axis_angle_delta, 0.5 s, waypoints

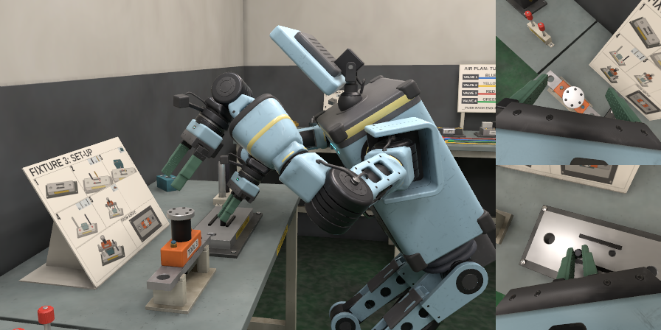R 497 105 61, 55 16 -82, 31 -95 3, 15. L 578 424 254, 59 20 -78, 33 -94 1, 110. Base. Camera 411 1386 490, 1 -98 -22, -100 -1 -1

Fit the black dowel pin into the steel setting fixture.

right position: 0.0 0.0 -0.4; rotation: -0.21 0.50 0.84 0.6; gripper: 0.7
left position: 0.0 0.0 0.0
base: 0.0 0.0 0.0
